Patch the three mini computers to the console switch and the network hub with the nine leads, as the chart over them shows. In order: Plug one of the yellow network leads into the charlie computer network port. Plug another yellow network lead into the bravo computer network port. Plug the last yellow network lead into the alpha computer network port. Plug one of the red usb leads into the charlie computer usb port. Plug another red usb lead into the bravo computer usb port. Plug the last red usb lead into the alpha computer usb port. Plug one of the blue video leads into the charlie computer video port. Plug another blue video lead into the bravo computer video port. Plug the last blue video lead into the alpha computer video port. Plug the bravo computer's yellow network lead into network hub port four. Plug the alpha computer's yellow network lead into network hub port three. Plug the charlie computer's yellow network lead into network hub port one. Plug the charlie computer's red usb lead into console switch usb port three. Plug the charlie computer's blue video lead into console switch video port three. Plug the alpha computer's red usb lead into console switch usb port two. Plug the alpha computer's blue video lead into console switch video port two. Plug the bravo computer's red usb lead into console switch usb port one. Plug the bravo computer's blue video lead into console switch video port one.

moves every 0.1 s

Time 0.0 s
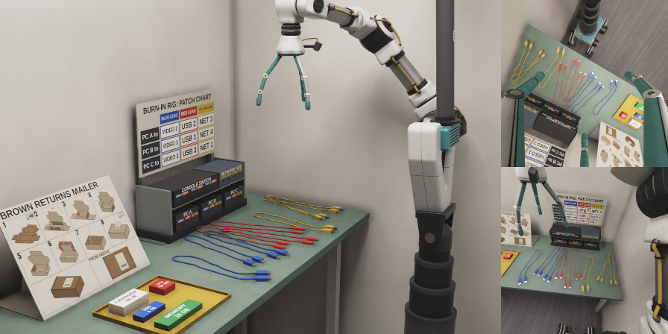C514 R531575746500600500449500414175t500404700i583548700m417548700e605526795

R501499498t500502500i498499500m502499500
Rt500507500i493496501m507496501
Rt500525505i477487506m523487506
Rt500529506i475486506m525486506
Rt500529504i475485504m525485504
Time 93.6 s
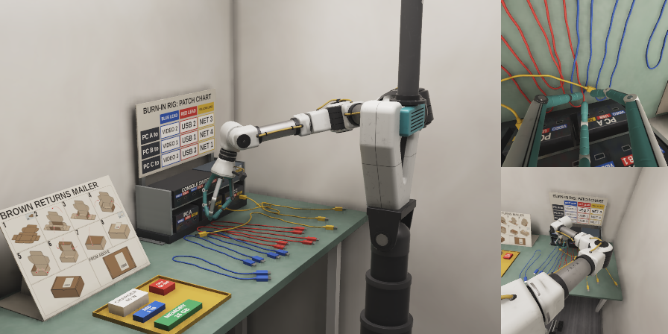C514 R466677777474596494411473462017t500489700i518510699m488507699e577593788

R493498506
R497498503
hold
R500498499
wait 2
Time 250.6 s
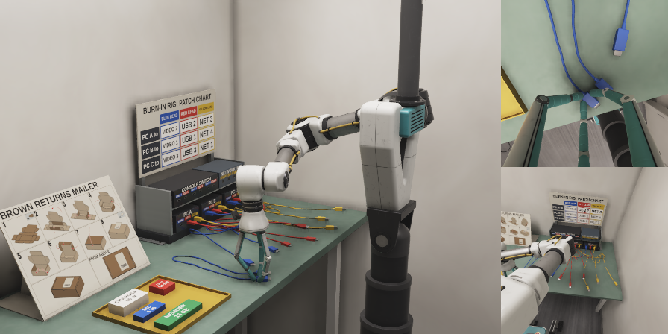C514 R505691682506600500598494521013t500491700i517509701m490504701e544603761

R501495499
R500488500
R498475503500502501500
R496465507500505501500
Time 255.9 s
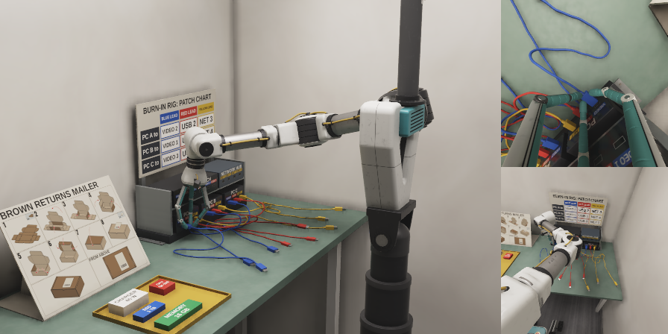C514 R450680764489599505406488533014t500489700i517507701m490503700e550601767

Rt500508499i475496492m521499492
Rt500518495i472496490m525499491
Rt500521493i471498490m527500491
Ri471498490m527501492
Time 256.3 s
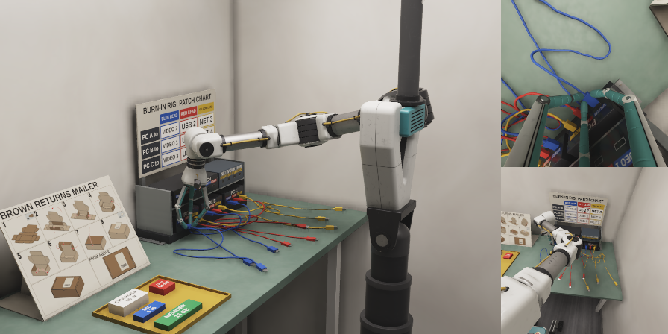C514 R450680763489599505406488533013t500493699i516511701m490506700e550601767

Rm527501492
Ri473494491
Ri474492491m527498491
Ri475490491m528497490
hold
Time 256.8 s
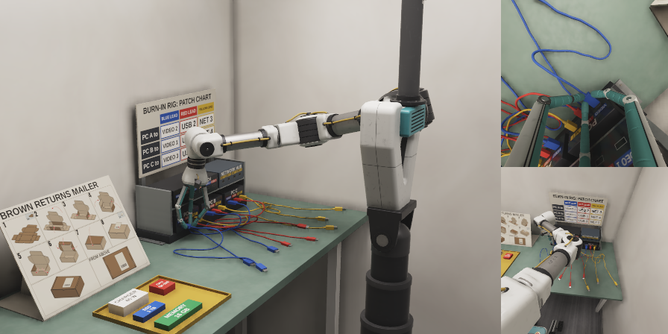C514 R451680763489599505406488533013t500494699i517512701m490507701e550601767

hold
hold
R495498501503500505500
R493498502505500508500
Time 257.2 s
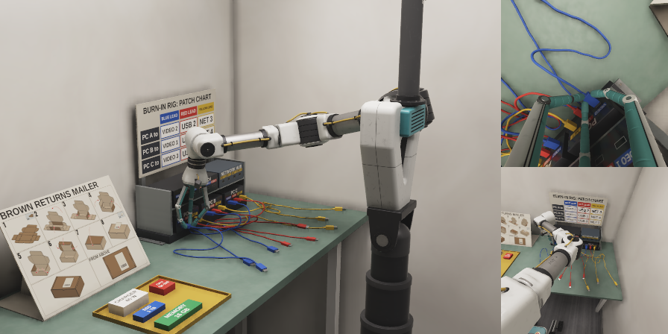C514 R450680764487599506406486533013t500494699i517511701m490507701e550601767

R492498503506500510500
R490497504505500509500
R488497504i492495498m506496498
R488497503i486495497m509494497
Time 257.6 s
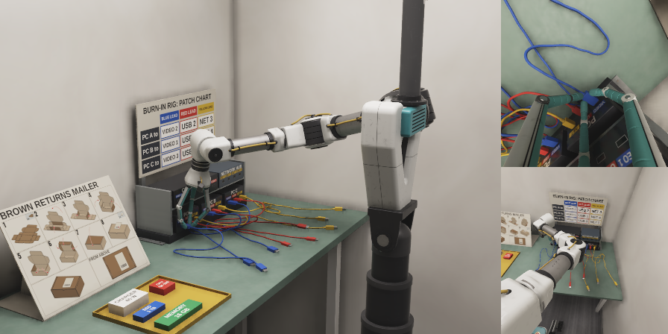C514 R449680765480597511408478532014t500491700i518507701m490504701e554603770

R489496503i480495495m513493495
Ri476495494m517494494
R495497502i473495491m522496492
R497498501i471497490m526497490
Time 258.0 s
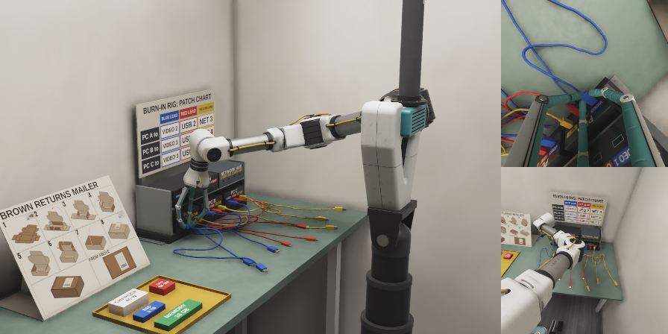C514 R448680764480597511408478532013t500490700i516507701m490502701e553603769

R499498500
R500499500
Ri493498497m507501498
R498498500i489495495m511500497
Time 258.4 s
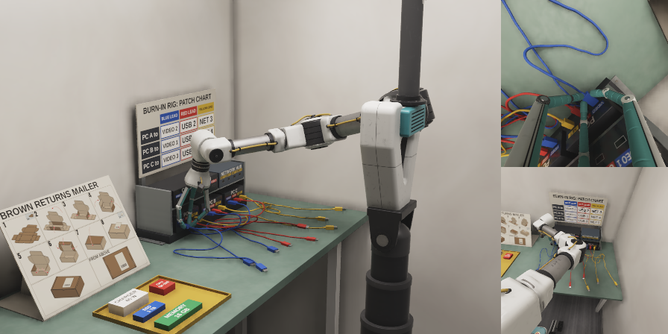C514 R449680764479597511408477532013t500493699i517510701m489505701e554603770

Ri485493493m515499495
R497498500i481490492m519497493
Ri477488491m523495491
Rt500497500i479490492m517500493
Rt500495500m513502494
Rt500494500m510505495
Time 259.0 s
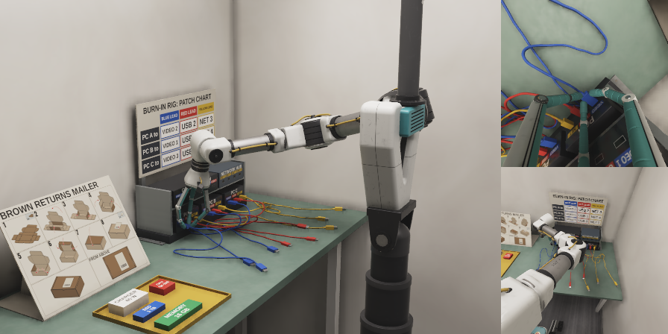C514 R448680764479597511408477532014t500489699i517507700m489504699e554603770

Ri480493493m510508495
Rt500499500i480496494m510511495
Rt500502501i481499495m510512497
hold
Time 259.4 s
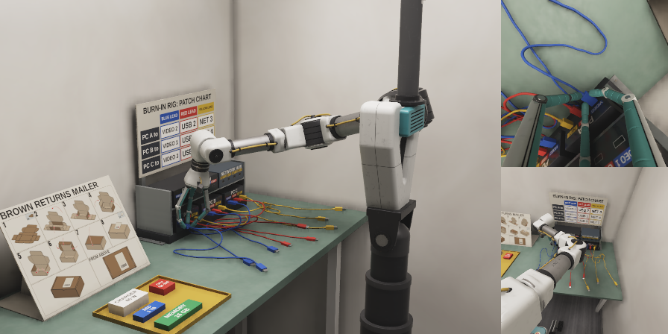C514 R448680764479597511408476532016t500489700i516508700m489509697e555603770

hold
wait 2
R502493498
R507486496
R515473491e511489514
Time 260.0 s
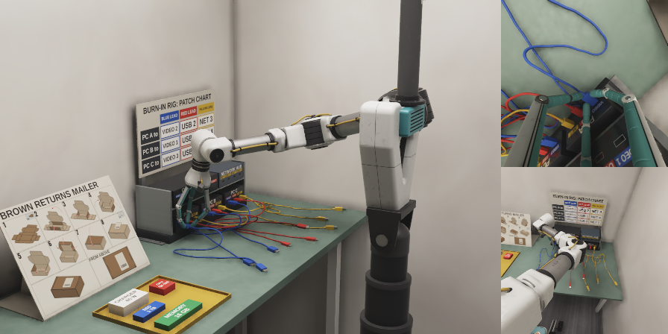C514 R449679764479597511408476532018t500491700i516510701m489513698e555603771

R526460486500499500500t500500499i501499499m500492502e518484520
R541455486500494498500i514502503e527482526
R552456489499488497500t500499500m494492503e538481531
R551464495498486496500i506503501
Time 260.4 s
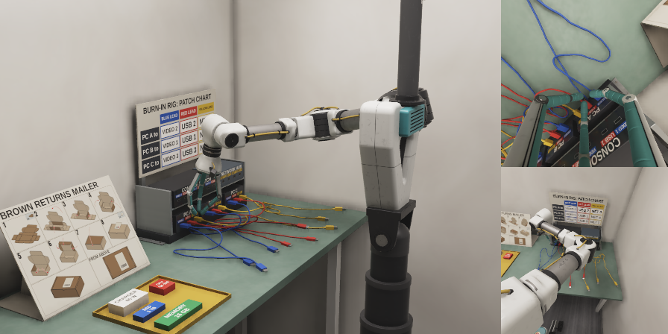C514 R460665760479597510406477526015t500490699i517509700m489505700e564597780

R535478498m500501500
hold
hold
hold
